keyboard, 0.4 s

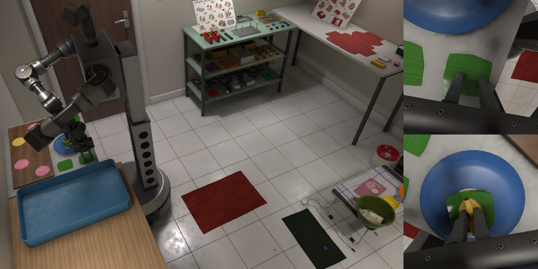R -791 1341 1417, 0 100 0, -97 0 26, 13. L -661 1362 1299, 0 100 0, 89 0 45, 28. Base. Camera 1376, 0 67 74, 100 -1 0

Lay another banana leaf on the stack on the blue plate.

R> d1 f4 z6 L> a1 f2
